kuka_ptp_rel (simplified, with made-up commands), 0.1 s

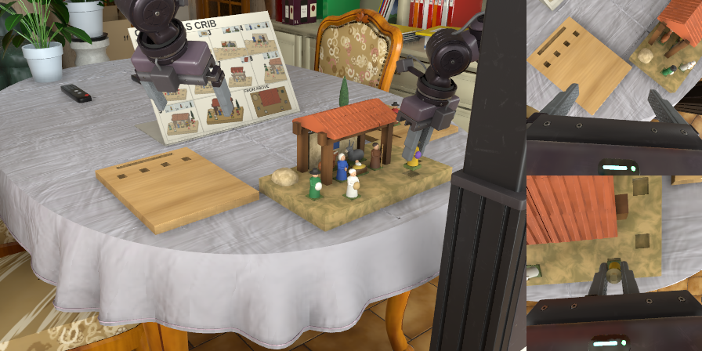R joints -4 38 -90 106 44 -61 51, 143 -85 847, 26 0 -97, -1 -100 0, 19. L joints 57 100 -114 121 -14 4 40, 278 316 991, 30 -44 -85, -83 -56 0, 110. Torso joints 945. Base. Camera -487 718 1252, 74 -52 -42, -58 -81 -2

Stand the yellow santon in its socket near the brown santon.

R: PTP_REL {A1 -0.03, A2 0.02, A3 0.16, A4 -0.03, A5 -0.23, A6 0.03, A7 0.10}
R: GRIP(0.4)
